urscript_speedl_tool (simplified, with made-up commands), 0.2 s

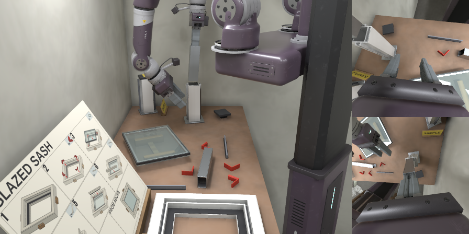R 70 253 1367, -8 99 -13, -9 12 99, 6. L 6 433 1211, 62 76 20, 1 24 -97, 54. Base. Camera 579, -1 38 92, 100 3 0

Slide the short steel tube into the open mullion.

right: speedl(in_tool([0.000, 0.000, 0.003, 0.00, 0.00, 0.00]), a=5)
right: rq_move(228)
left: speedl(in_tool([0.000, 0.000, 0.000, 0.00, 0.00, 0.00]), a=5)
left: rq_move(110)
set_base([0.000, 0.000, 0.00])
